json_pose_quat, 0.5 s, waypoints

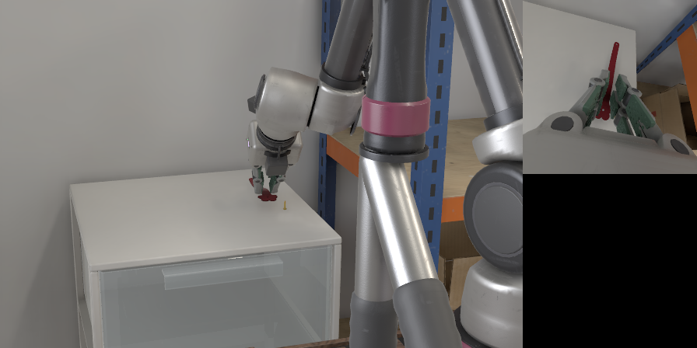R 818 78 52, 70 -9 -71, -13 -99 0, 14. Camera -543 481 503, 92 -27 -30, -28 -96 0
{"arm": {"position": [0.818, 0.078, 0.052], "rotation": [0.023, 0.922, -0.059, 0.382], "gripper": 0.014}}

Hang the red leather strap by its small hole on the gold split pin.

{"arm": {"position": [0.810, 0.051, 0.050], "rotation": [0.023, 0.922, -0.060, 0.382], "gripper": 0.012}}
